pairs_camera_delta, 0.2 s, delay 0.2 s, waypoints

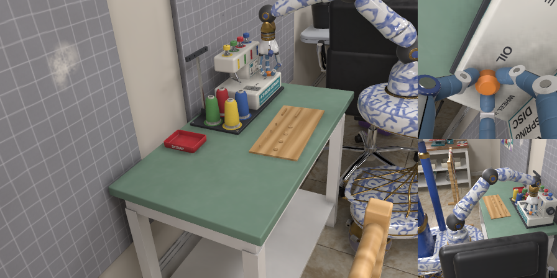R 263 -294 1727, 9 86 50, -85 -19 48, 22, tips 0 -19 146, 17 10 146, -17 10 146. Base. Camera 1470, -10 -86 -50

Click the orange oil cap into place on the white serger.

position x=+0 y=+0 z=+0 grip=-8 thumb thumb_x=+0 thumb_y=+1 thumb_z=-1 index index_x=-1 index_y=-1 index_z=-1 middle middle_x=+2 middle_y=-2 middle_z=-1 | base forward=+0 left=+0 turn_left=+0.1
